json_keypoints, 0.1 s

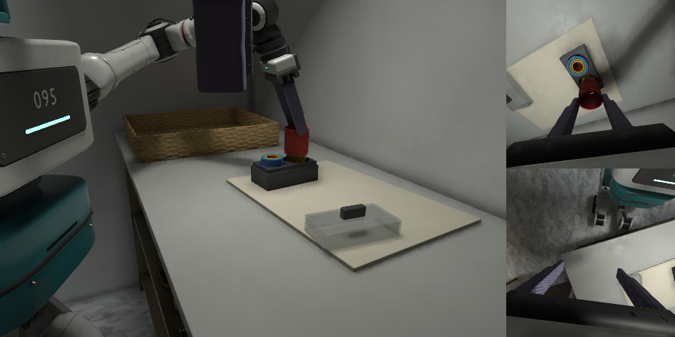R 399 -187 1084, 0 0 -100, 0 100 0, 128. L 503 390 920, 33 8 -94, -22 98 0, 57. Base. Camera 420 -449 1094, -2 95 -31, 100 2 -1
{"right": {"points": [398.7, -186.7, 1203.9, 398.6, -260.6, 1083.9, 398.8, -112.6, 1084.0]}, "left": {"points": [463.4, 381.3, 1033.1, 495.0, 428.0, 920.4, 511.7, 352.9, 920.2]}, "base": [0.0, 0.0, 0.000]}

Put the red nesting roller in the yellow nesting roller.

{"right": {"points": [398.6, -186.6, 1203.9, 398.5, -260.6, 1083.9, 398.8, -112.6, 1084.0]}, "left": {"points": [463.1, 380.6, 1017.0, 495.5, 424.8, 904.2, 511.2, 354.2, 904.3]}, "base": [0.1, 0.0, 0.000]}
